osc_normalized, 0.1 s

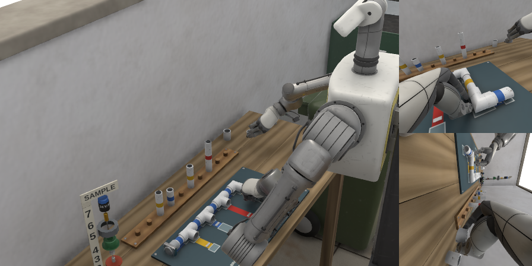R 548 -435 71, 76 0 -65, -1 100 0, 18, tips 14 23 134, 17 69 136, 7 47 72, -11 45 63. L 377 -78 32, -5 -40 -91, -99 13 0, 3, tips 16 -37 134, 17 -65 135, 7 -47 80, -11 -43 72. Base. Camera -135 1336 1245, 40 -75 -52, -89 -45 -4

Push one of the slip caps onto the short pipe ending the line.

[-0.056, 0.051, -0.001, -0.009, 0.085, 0.079, 0.94, 0.000, 0.012, -0.006, 0.002, -0.007, -0.006, 0.000, 0.000, -0.012, 0.000, 0.005, -0.006, 0.000, 0.000, 0.000, 0.000, 0.000, 0.000, 0.94, 0.000, 0.000, 0.000, 0.000, 0.000, 0.000, 0.000, 0.000, 0.000, 0.000, 0.000, 0.000, 0.000, 0.000, 0.000]
